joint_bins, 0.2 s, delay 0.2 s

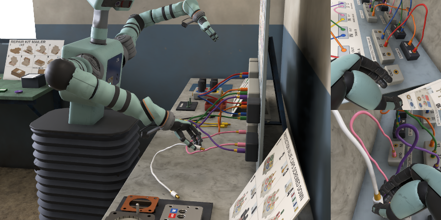R joints 48 102 -63 123 16 -11 33, 496 -345 142, 64 -19 -75, 44 89 14, 8, tips 12 26 104, 18 47 106, 4 46 105. L joints 111 119 -86 100 -69 69 81, 466 468 387, 57 22 -79, -36 93 0, 27, tips 13 -19 105, 18 -59 105, 3 -59 106. Torso joints 215. Base. Camera 689 -1703 659, -20 94 -28, 98 21 -2

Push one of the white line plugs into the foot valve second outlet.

207 126 49 124 172 138 82 0 128 127 128 128 128 128 128 128 128 128 128 128 128 128 128 128 86 128 128 128 128 128 128 128 128 128 128 128 128 128
